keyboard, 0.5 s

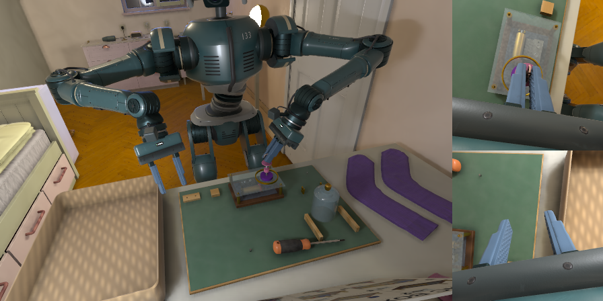R -162 406 481, 26 87 -42, -87 1 -50, 44. L 99 449 637, -54 83 -12, -23 -1 97, 7. Base. Camera 590, -4 55 84, 100 7 0

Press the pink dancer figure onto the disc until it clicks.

L> f4 k1 q1 x6
